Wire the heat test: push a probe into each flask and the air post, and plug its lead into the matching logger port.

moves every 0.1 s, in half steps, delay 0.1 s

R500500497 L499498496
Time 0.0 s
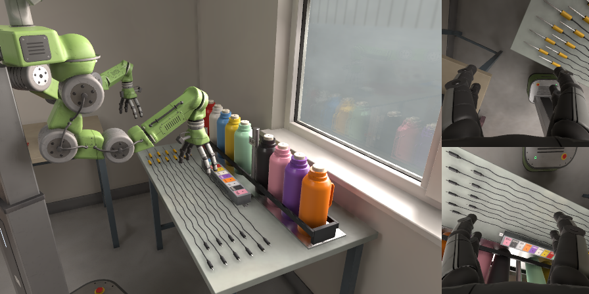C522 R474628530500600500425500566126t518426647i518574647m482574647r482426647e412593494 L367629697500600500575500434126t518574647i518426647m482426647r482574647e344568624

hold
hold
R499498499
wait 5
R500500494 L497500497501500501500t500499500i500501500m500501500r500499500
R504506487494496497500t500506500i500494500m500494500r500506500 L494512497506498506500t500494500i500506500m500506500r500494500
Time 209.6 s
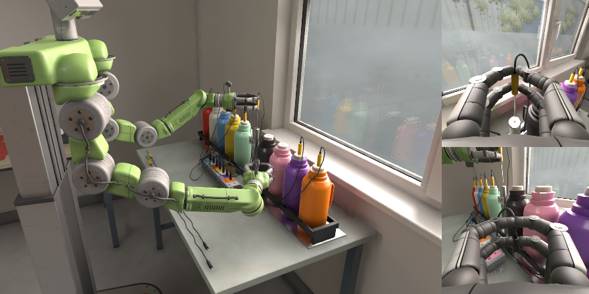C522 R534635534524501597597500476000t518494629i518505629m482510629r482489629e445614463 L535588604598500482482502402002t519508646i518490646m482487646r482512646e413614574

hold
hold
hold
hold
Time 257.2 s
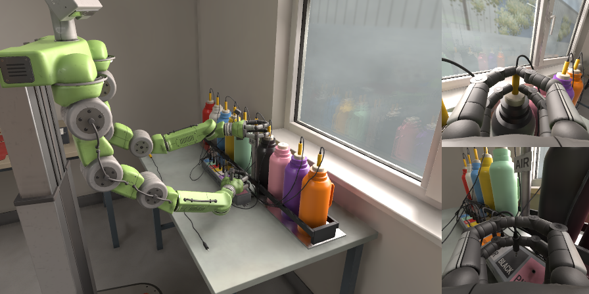C522 R517664573533502594594501467000t519495630i518505630m482510629r482490629e438626478 L545611581598492482482498402000t518508644i518494644m482489645r482513646e412621565

R497508497 Lm500507497
hold
hold
hold
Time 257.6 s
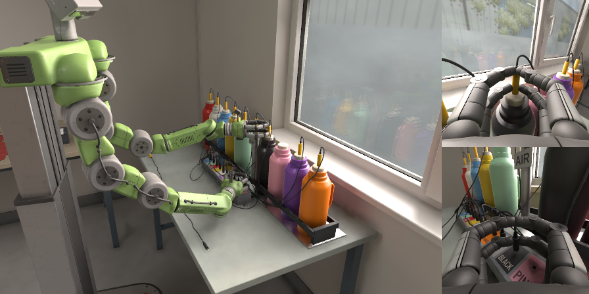C522 R516666573533502594594501467000t519495630i518505630m482510629r482490629e439626478 L545611581598492482482498402000t519508644i518494644m482489645r482513646e412621565

R499512496
R496524496
R494528494 Lr500492497
R493530493
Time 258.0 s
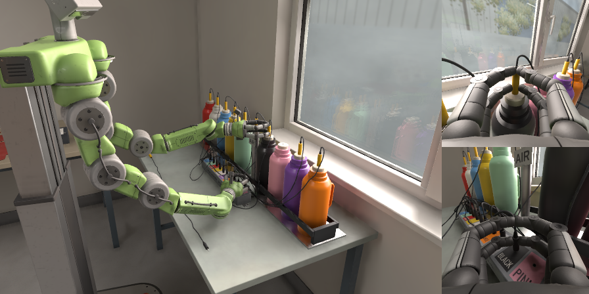C522 R517667573533502594594501467000t519495630i518505630m482510629r482490629e440626479 L545611581598492482482498402000t519509644i518494644m482488645r482513646e412621565

R493526493 L501500499
hold
Lt500501501i500499500m500506498r500493498
Lt500502501i500498501m500504499r500495498
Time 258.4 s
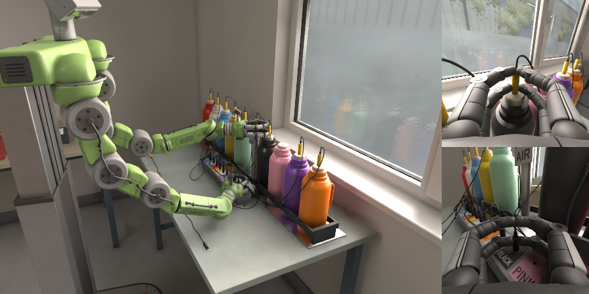C522 R516668573533501594594500467000t519495630i518505630m482510629r482490629e441626480 L545611580598492482482498402000t519509644i518494644m482488645r482513646e412621565

R493524493 Lt500501500i500499500m500506498r500494498
R494516494 Li500501499r500493497
R497506497 Lt500499499
R497500497 Lm500507498r500492497
R500498497 Li500501500m500508497
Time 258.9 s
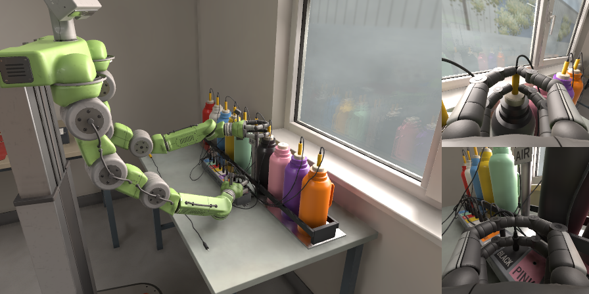C522 R517668573533502594594501467000t519495630i518505630m482510629r482490629e440626479 L545611580598492482482498402000t519510644i518494643m482488645r482513646e412621565

R500498497 Lt500499500
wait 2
Rt500518485i500473476m500472479r500528479 Li500499500m500506498r500493497
Rt500507493i500487489m500484490r500516490 Lt500503501i500495501m500501499r500498499
Rt500493500i500506499m500501499r500499499 Lt500507502i500490503m500495501r500503500
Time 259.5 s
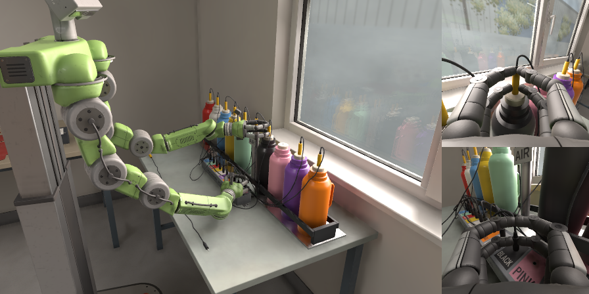C522 R517668573533502594594501467000t519494630i518505630m482510629r482490629e440626479 L545611581598492482482498402000t519509644i518494643m482488645r482513646e412621565

R499498499t500488502i500513501m500507502r500493502 Lt500508502i500489503m500494501r500505501
Rt500488501i500514501m500509501r500492501 Lt500506501m500494501r500505501
Rt500492501i500511502m500508502r500493501
Rt500498499i500504500m500503500r500497500 Lm500498500
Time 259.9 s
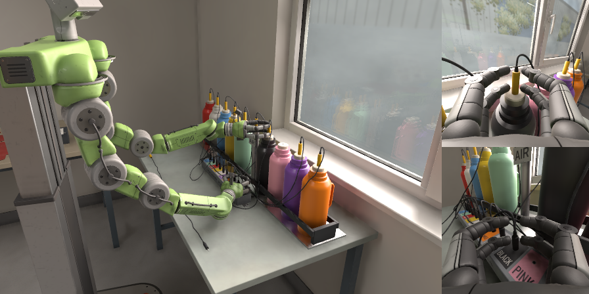C522 R517668573533503594594501467018t519482631i518516630m482517630r482483631e440626479 L546612580598493482482498402019t519517646i518483646m482482646r482518646e412621565

Rt500501500
R496492490i500499500m500499500r500501500 L486496500
R491482476 L467496504
R481478457496498499500 L447496515500502500500
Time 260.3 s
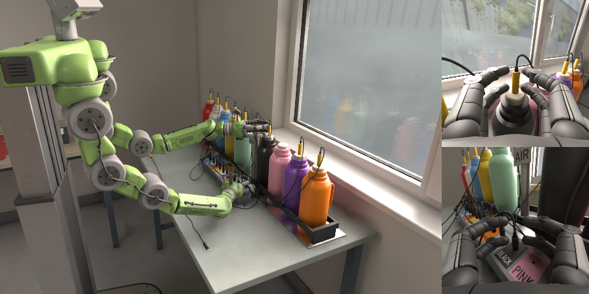C522 R516667572533502594594501467020t519482631i518518630m482518631r482482631e439626478 L544611581598493482482498402020t519518646i518482646m482481646r482519647e411621565

R473482446487496498500 L433494526503506500500
R467492446477492500500 L427494543503512500500
R467504454472488499500 L424494559503516503500
R470514463468486498500 L427492571503520503500
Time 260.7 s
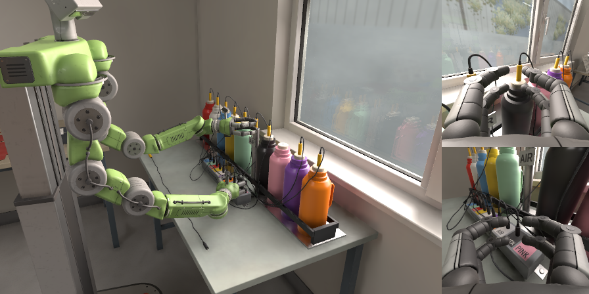C522 R510665561529514595596497471020t519482631i518518631m482518631r482482631e430626470 L530611588597494476476499403020t519518646i518482646m482481646r482519647e403622564

R472518466466486499500 L427492574503522503500
R471516464466486499500 L425494575504524504500
R470516463465486498500 L424496574506522506500
R470516463463486499500 L421504571507520507500
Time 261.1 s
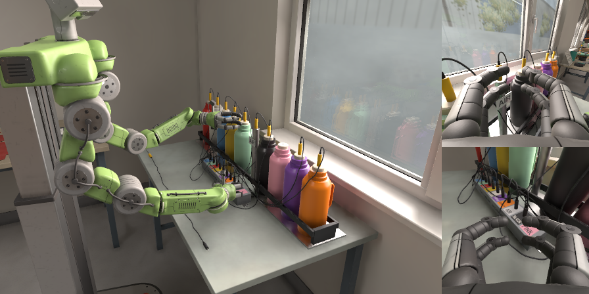C522 R504669553520537591598490482020t519482631i518518631m482518631r482482631e425622466 L514609603592497461461500408020t519518646i518482646m482481646r482519647e402621571

R470514460463486499500 L421514568510520510500
R471514456466486499500 L425526564514518514500
R473514454466486499500 L427538560517516517500
R473514451465486498500 L428548552518514519500
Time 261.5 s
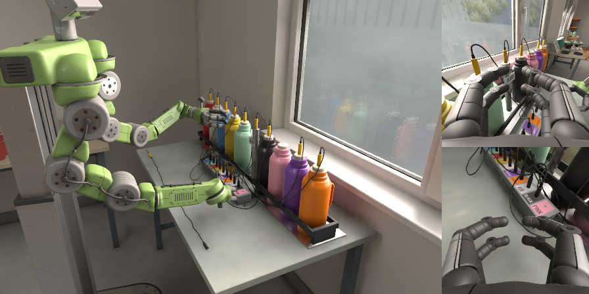C522 R498673544512560579599486495020t519482631i518518631m482518631r482482631e421618464 L497614617586508450450503414020t519518646i518482646m482481646r482519647e402618582

R473512449465486498500 L431556547522512520500
R473510443465486501500 L431562544524512522500
R473510440465486501500e494472497 L433564543525510523500e498492521
R473510437466484499500e492478497 L434564541525510523500
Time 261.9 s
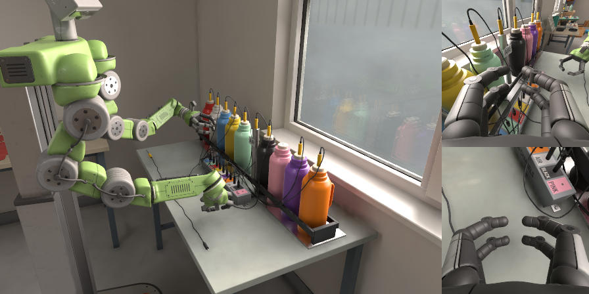C522 R492676532506578562598485509020t519482631i518518631m482518631r482482631e418614463 L482628627579528445441508419020t519518646i518482646m482481646r482519647e400615590

R476510434466484499500e490496496 L436564540524510522500
R476508432463486499500e487508496 L436564540524510522500e494484525
R476506429463486499500 L436560540525510523500
R474506427466486499500e486500494 L431558541525510523500
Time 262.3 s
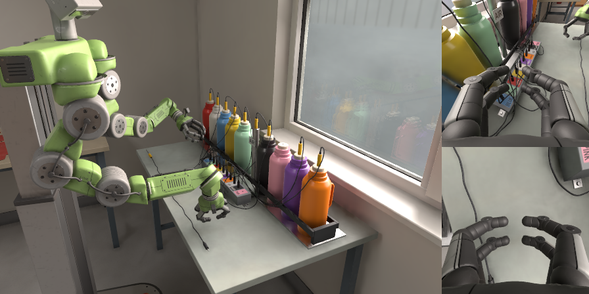C522 R487679517502592540597488523020t519482631i518518631m482518631r482482631e416613462 L467642636569550447434512426020t519518646i518482646m482481646r482519647e399613596

R473510426466486499500e486504494 L429556541525510523500
R476510426463486499500e486504494 L427552543525510523500e496502510
R477508427465486501500 L427546543526510525500e490496513
R478508437469486499500 L424542542526510525500
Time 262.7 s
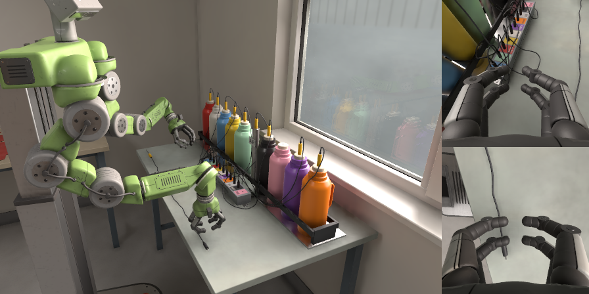C522 R483681500501599515594494534020t519482631i518518631m482518631r482482631e412613460 L452655646555569453427513433020t519518646i518482646m482481646r482519647e397612601

R482508453477490500500 L419538542526510525500
R488504470486494500500 L417534544528510523500
R493500487493496501500 L417530544528510523500
L417528544526510525500
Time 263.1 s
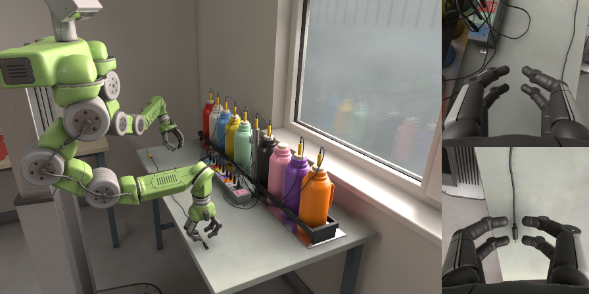C522 R480682490500600501592499540020t519482631i518518631m482518631r482482631e409612459 L433664656538585464420512441020t519518646i518482646m482481646r482519647e394613603

L417526544526508525500
L417526544528510523500
L414526544528510523500
L414526544526510525500
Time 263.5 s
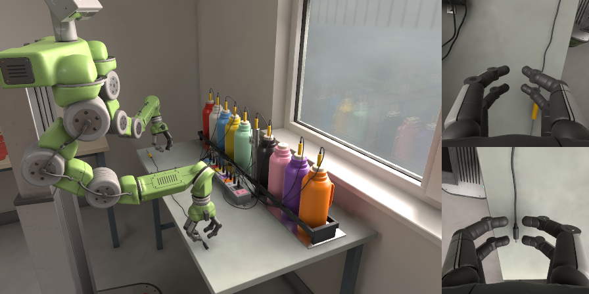C522 R479682490500600500591500541020t519482631i518518631m482518631r482482631e409612459 L415671666520596480414507450020t519518646i518482646m482481646r482519647e391617603

L416528542526510525500
L429524538525510520500
L444518529521506516500
R500500497 L464510518514504512500
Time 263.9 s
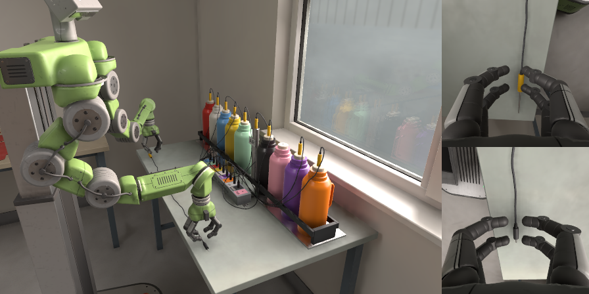C522 R479682491500600500591500541020t519482631i518518631m482518631r482482631e409612459 L397677675504600495410501457020t519518646i518482646m482481646r482519647e388622602

L484504507
hold
L501498499
hold
